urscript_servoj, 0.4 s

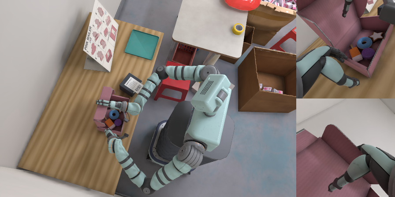R joints 68 15 -74 81 -19 -80 124, 605 98 1004, 88 19 -43, 42 9 90, 81, tips 13 -11 103, 17 96 101, 3 90 105. L joints 30 47 -18 105 86 -87 45, 490 215 890, -18 -25 -95, -93 35 9, 60, tips 13 -3 104, 18 -76 106, 3 -75 105. Torso joints 254. Base. Camera 303 481 2380, 4 -36 -93, -94 -32 8
servoj([1.1880, 0.2614, -1.2885, 1.4185, -0.3366, -1.4023, 2.1663]) # right
rq_move(0) # right
set_thumb([0.013, -0.011, 0.103]) # right
set_index([0.017, 0.096, 0.101]) # right
set_middle([0.003, 0.090, 0.105]) # right
servoj([0.5315, 0.8177, -0.3123, 1.8367, 1.5056, -1.5141, 0.7862]) # left
rq_move(64) # left
set_thumb([0.013, -0.003, 0.104]) # left
set_index([0.018, -0.076, 0.106]) # left
set_middle([0.003, -0.075, 0.105]) # left
set_torso([0.254])
set_base([0.000, 0.000, 0.0000])

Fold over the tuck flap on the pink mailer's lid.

servoj([1.1727, 0.2463, -1.2984, 1.3849, -0.3638, -1.3972, 2.1865]) # right
set_index([0.018, 0.093, 0.102]) # right
servoj([0.5395, 0.8128, -0.3289, 1.8157, 1.5100, -1.5279, 0.7893]) # left
rq_move(61) # left
set_index([0.016, -0.077, 0.106]) # left
set_base([0.000, 0.000, -0.0003])
